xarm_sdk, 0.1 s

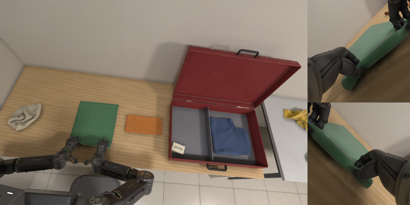R 401 -90 803, 29 3 -96, 95 9 29, 3, tips 15 35 102, 21 50 105, 4 51 105, -11 46 103, -24 46 92. L 404 71 802, 29 -3 -96, -95 10 -29, 4, tips 14 -34 103, 14 -51 105, 4 -50 105, -10 -47 103, -23 -46 92. Base. Camera 181 -328 1965, 45 -7 -89, 7 -99 12
right.set_servo_cartesian([400.9, -90.4, 802.9, 163.0, -0.2, 95.4])
right.set_gripper_position(29)
right.move_thumb(14.7, 34.9, 102.5)
right.move_index(21.0, 49.7, 105.4)
right.move_middle(4.2, 50.9, 105.4)
right.move_ring(-10.9, 46.0, 102.9)
right.move_little(-23.5, 45.7, 92.2)
left.set_servo_cartesian([403.6, 70.8, 802.0, -163.1, -0.3, -95.8])
left.set_gripper_position(41)
left.move_thumb(14.1, -34.0, 102.8)
left.move_index(14.0, -51.5, 105.4)
left.move_middle(3.9, -49.6, 105.4)
left.move_ring(-10.4, -46.9, 102.7)
left.move_little(-22.7, -46.0, 92.1)
base.move(0.0, 0.0, 0.0)

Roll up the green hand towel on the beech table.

right.set_servo_cartesian([380.8, -90.6, 804.4, 163.8, 0.2, 95.4])
right.set_gripper_position(0)
right.move_thumb(16.5, 59.8, 89.4)
right.move_index(17.0, 31.7, 97.4)
right.move_middle(4.3, 41.0, 101.0)
right.move_ring(-10.6, 43.7, 102.0)
right.move_little(-23.5, 44.7, 92.2)
left.set_servo_cartesian([382.1, 70.6, 803.4, -164.0, -0.1, -95.8])
left.set_gripper_position(0)
left.move_thumb(17.1, -60.1, 88.8)
left.move_index(17.0, -32.5, 97.4)
left.move_middle(4.3, -40.1, 101.1)
left.move_ring(-10.0, -44.5, 101.8)
left.move_little(-22.6, -45.9, 92.1)
